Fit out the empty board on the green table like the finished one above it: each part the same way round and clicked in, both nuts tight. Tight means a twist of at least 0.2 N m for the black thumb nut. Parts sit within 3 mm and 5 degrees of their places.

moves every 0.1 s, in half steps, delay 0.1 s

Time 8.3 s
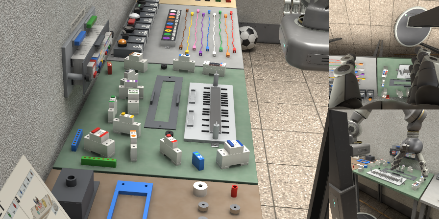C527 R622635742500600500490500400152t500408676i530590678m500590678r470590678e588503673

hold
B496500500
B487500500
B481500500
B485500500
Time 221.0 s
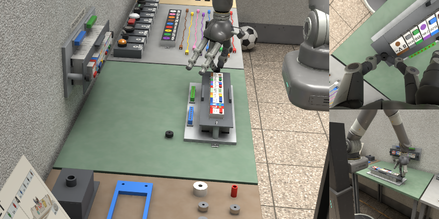C527 R552678708500600500429500430014t500480676i530624657m500517677r470625657e611535680

R500508500500598500500
R500506500500608500500
R500506500500610500500
R500506500500610500500e477496487
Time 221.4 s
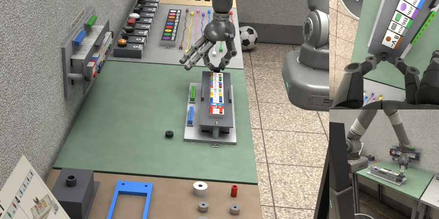C527 R552678708500600500401500483015t500480676i530624657m500519678r470625657e607533677

R500506500500610500500
R500506500500608500500
R500506498500608502500
R500504498500608502500
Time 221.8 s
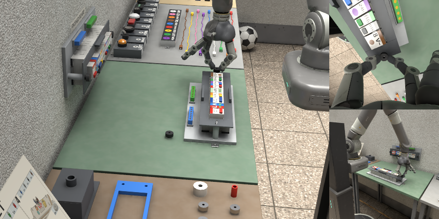C527 R552678708501600500421500561016t500480676i530624657m500519678r470625657e601532672

R500504500500608500500m500498500
R498506500500608500500
R498504500500608500500m500497500
R500504500500608500500e477498485
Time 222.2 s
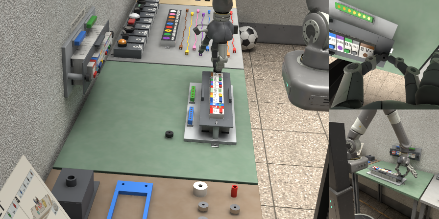C527 R552679708500600500491500600017t500479676i530624657m500520678r470625657e596530668

R500504500502610500500
R500504500502610500500
R500504500500608500500t500502500m500496500
R500504500500608500500m500496499
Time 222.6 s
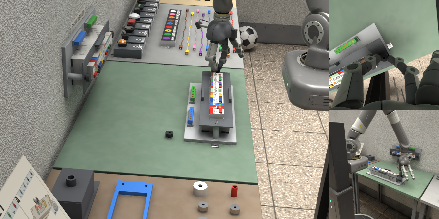C527 R552679708500600500567500574017t500479676i530624657m500519679r470625657e590530663

R500504500500608500500e477502483
R500504500500608500500t500503499
R500504500500608500500
R500504500500610498500m500496499
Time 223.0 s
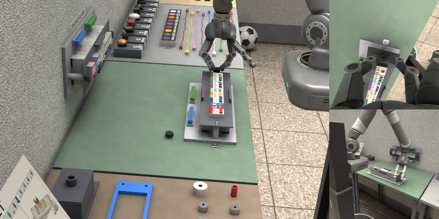C527 R552678708500600500600500502017t500478676i530624657m500519679r470625657e585530659

R500500500500594498500t500503499e477504483
R500492500502558500500m500496498
R500488500502528500500t500504499
R500492500500510500500
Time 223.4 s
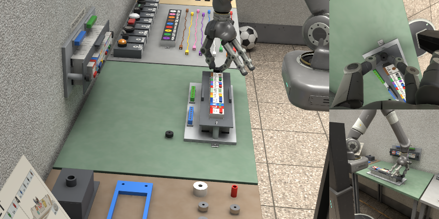C527 R552677707500600500579500439013t500480676i530624657m500517678r470625657e581530654

Rt500501500m500501501
Rt500499500m500502501
Rt500498500m500502501
R500498500500480500500
